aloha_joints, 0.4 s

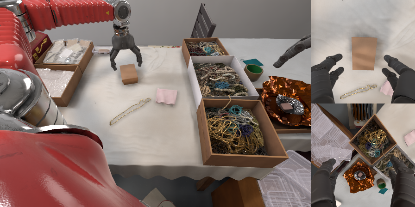R joints 97 7 -65 74 85 -115 -24, 544 3 319, 0 0 -100, 0 100 0, 126, tips 18 -74 147, 18 74 147, -18 74 147, -18 -74 147. L joints 91 83 -96 87 -90 80 -26, 436 602 89, 0 0 -100, 87 -49 0, 100, tips 18 58 147, 18 -58 147, -18 -57 147, -18 57 146. Torso joints 385. Camera 97 55 544, 45 46 -77, 72 -70 0
[1.587, 1.457, -1.674, 1.520, -1.575, 1.395, -0.452, 0.79, 0.018, 0.058, 0.147, 0.018, -0.058, 0.147, -0.018, -0.057, 0.147, -0.018, 0.057, 0.146, 1.702, 0.117, -1.130, 1.287, 1.483, -2.011, -0.412, 1.00, 0.018, -0.074, 0.147, 0.018, 0.074, 0.147, -0.018, 0.074, 0.147, -0.018, -0.074, 0.147, 0.385]

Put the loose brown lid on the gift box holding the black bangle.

[1.653, 1.471, -1.595, 1.535, -1.574, 1.544, -0.453, 0.79, 0.018, 0.059, 0.147, 0.018, -0.058, 0.147, -0.018, -0.058, 0.147, -0.018, 0.057, 0.146, 1.702, 0.117, -1.130, 1.287, 1.483, -2.011, -0.412, 1.00, 0.018, -0.074, 0.147, 0.018, 0.074, 0.147, -0.018, 0.074, 0.147, -0.018, -0.074, 0.147, 0.385]
